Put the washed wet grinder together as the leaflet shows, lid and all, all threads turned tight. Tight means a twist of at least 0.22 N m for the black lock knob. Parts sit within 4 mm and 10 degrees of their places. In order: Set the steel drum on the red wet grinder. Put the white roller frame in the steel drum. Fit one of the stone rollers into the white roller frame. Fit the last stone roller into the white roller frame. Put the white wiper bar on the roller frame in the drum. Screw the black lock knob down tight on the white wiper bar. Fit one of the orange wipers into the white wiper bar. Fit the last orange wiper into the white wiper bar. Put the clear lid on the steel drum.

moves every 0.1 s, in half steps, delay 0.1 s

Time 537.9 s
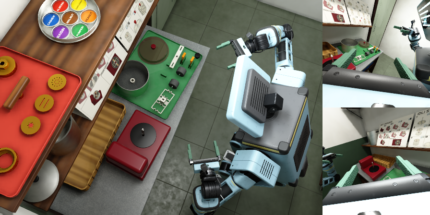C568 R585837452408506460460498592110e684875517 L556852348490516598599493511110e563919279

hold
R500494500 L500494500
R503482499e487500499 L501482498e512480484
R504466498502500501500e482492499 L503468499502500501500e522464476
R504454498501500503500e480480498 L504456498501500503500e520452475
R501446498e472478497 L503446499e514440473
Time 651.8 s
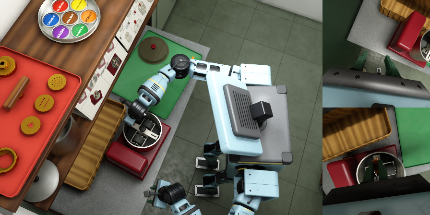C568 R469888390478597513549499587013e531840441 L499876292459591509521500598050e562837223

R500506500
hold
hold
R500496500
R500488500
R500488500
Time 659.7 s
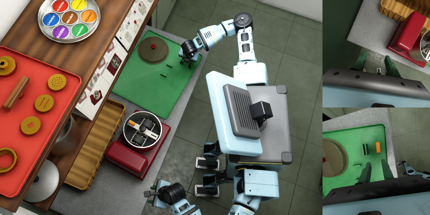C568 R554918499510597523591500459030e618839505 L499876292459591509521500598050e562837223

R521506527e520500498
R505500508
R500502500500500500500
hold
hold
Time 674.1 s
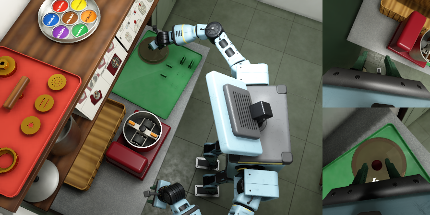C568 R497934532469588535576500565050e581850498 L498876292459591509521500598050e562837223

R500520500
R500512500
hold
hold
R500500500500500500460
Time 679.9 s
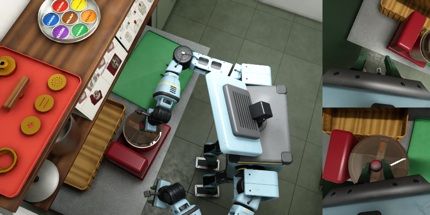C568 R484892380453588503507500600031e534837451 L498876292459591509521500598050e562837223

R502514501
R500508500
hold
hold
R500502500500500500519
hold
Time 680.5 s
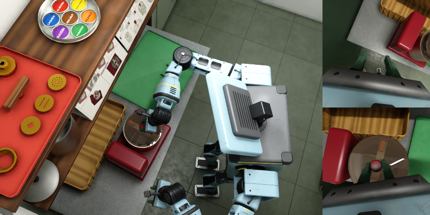C568 R484894381453588503507500600031e534838451 L499876292459591509521500598050e562837223

hold
R500500500
R500496500
R500480500
R502458501
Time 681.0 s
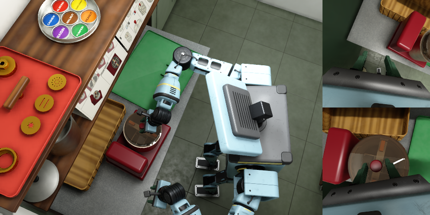C568 R484894381453588503507500600050e534838451 L499876292459591509521500598050e562837223

R516434505e507458509
R535424512
R562438521
R585464530
R594480533
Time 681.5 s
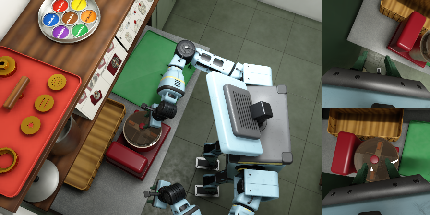C568 R492878383453588503507500600050e537829456 L499876292459591509521500598050e562837223

R593490532
R577496527e519488530
R556500519
R529502510
R508500502
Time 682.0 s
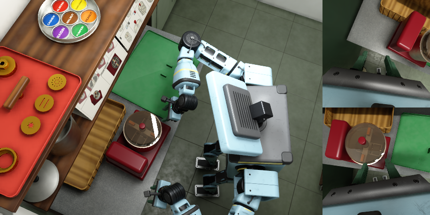C568 R513875390453588503507500600050e543826466 L499876292459591509521500598050e562837223

R500500500
hold
hold
hold
hold
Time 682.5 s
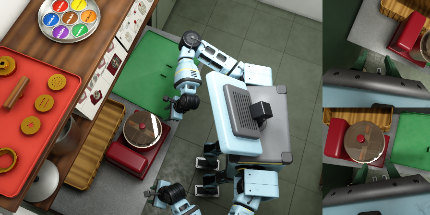C568 R514875391453588503507500600050e543826466 L499876292459591509521500598050e562837223

hold
hold
hold
hold
hold
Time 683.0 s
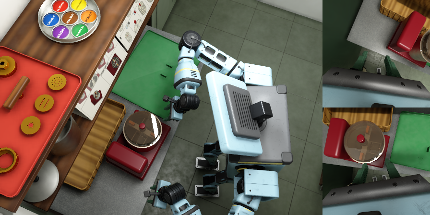C568 R514875391453588503507500600050e543826466 L499876292459591509521500598050e562837223

done
